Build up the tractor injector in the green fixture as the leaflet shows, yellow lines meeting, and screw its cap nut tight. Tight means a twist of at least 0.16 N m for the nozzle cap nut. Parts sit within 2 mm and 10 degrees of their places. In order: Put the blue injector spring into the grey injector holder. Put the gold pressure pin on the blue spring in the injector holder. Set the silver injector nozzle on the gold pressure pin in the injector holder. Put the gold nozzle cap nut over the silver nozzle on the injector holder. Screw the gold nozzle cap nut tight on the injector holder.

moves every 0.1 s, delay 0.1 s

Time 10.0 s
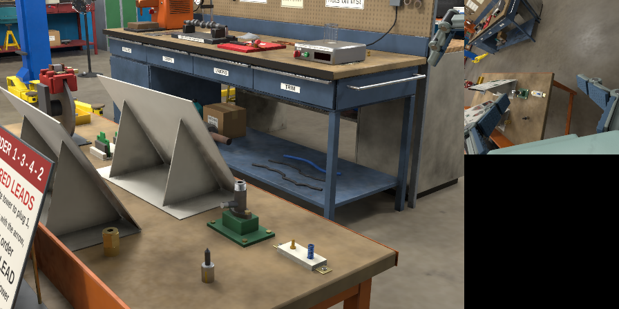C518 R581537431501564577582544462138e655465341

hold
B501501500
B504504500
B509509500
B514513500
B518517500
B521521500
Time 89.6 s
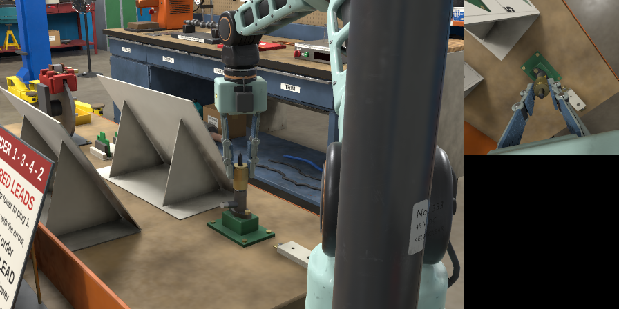C518 R502597523500600501600500498030e539503447

R501500500500555500500
R501500500500555500500
R501500500500555500500
R501500500500555500500
R500500500500555500500
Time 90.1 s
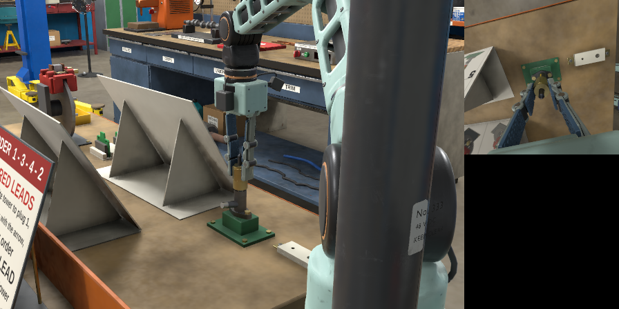C518 R502598523500600500549501413030e532500445

R500500500500555500500
R500500500500555500500
R501500500500555500500
R501500500500555500500
R501500501500555500500
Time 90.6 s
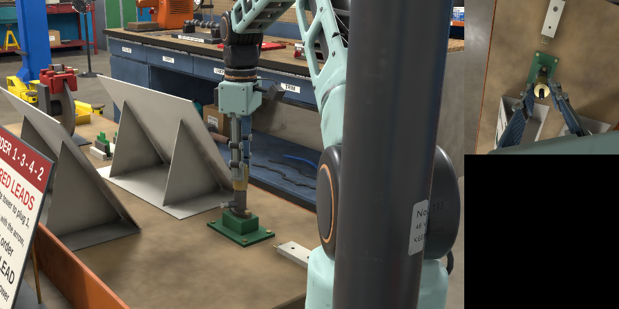C518 R502598523500600500448500414030e525498443

R501500501500555500500
R501500501500555500500
R501500501500555500500
R501500501500555500500
R501500501500555500500e491500498
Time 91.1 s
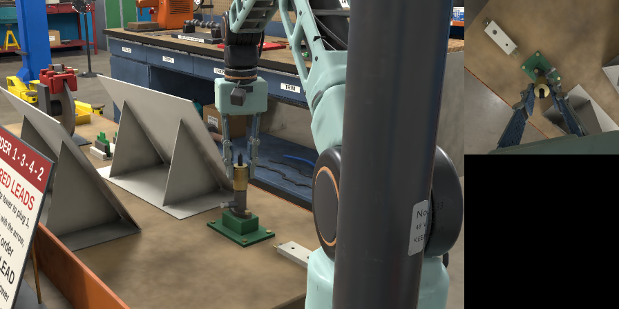C518 R502598523499600500400499502030e518498442

R501500501500555500500
R501500501500555500500
R501500501500555500500
R501500501500555500500
R502500501500555499500
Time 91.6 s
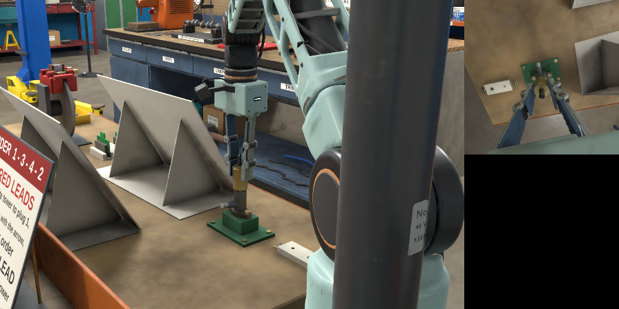C518 R502598523499600500443499582030e514498441

R502500501500555499500
R502500501500555500500
R502500500500555500500
R502500500500555499500
R501500500500555499500
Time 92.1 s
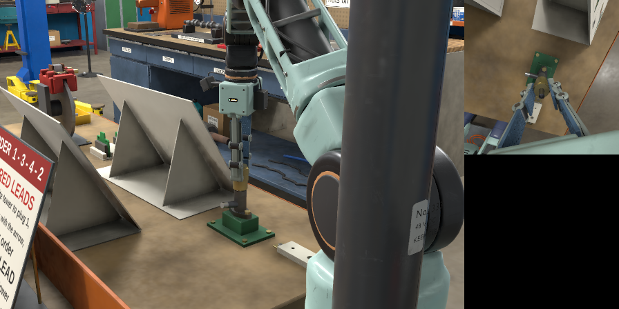C518 R502598523499600501542500591030e507500440

R502500500500556500500
R501500500500551500500
R501500500500532499500
hold
R501500501500503500500
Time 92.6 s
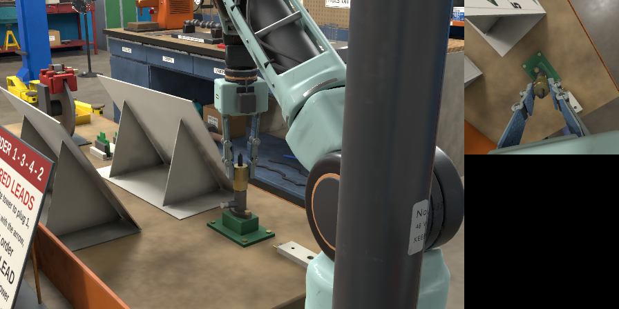C518 R502598523499600501597500525031e501502439

R501500501500502500500
R501500501500502500519
hold
hold
hold
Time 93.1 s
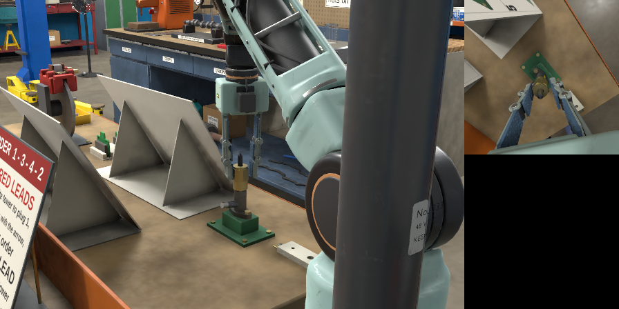C518 R502598524499600501597501522044e501502439

R499499499500500499533
R500492500
R500483500500500500500
R500471499
R501463496
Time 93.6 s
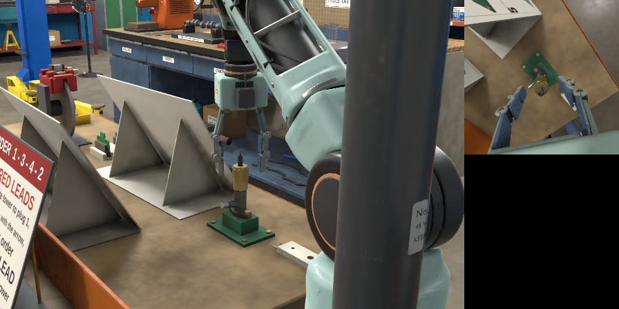C518 R502594523500600501598500522081e501501438

R502461491
R502464486
R503471483
R503478483
R502485487
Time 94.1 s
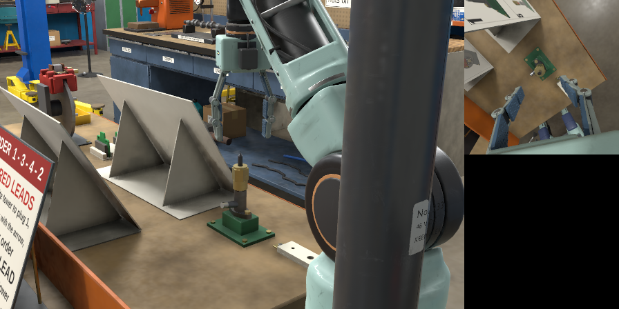C518 R503575518500600501598500522083e503491430

R502491491
hold
R500499499
hold
hold
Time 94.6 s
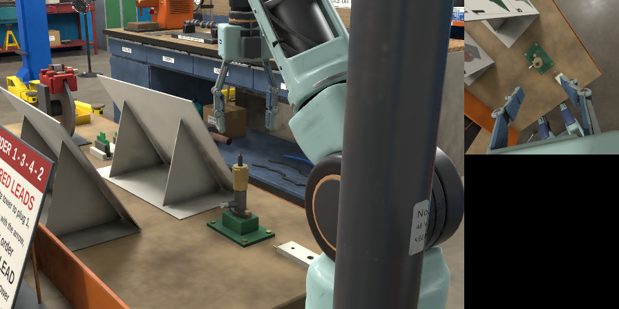C518 R504570514500600501598500522083e503487426

hold
hold
hold
hold
hold
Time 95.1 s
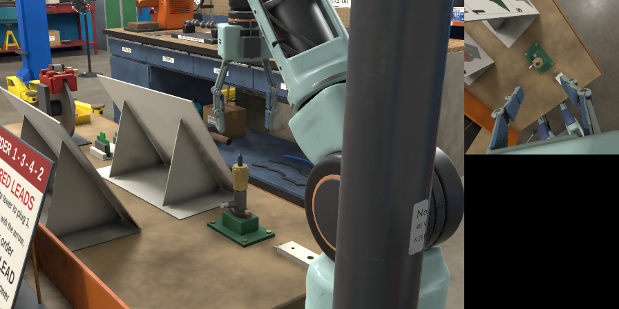C518 R504570514500600501598500522083e503487426

hold
hold
hold
hold
hold
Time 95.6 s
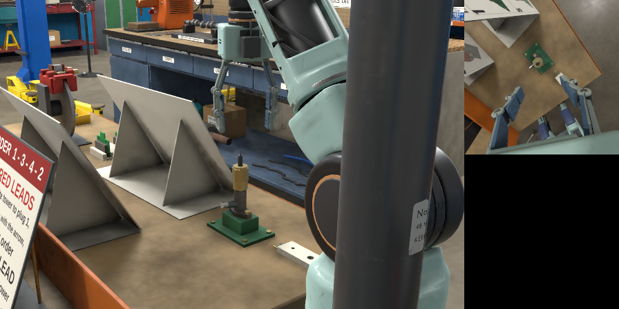C518 R504570514500600501598500522083e503487426

done
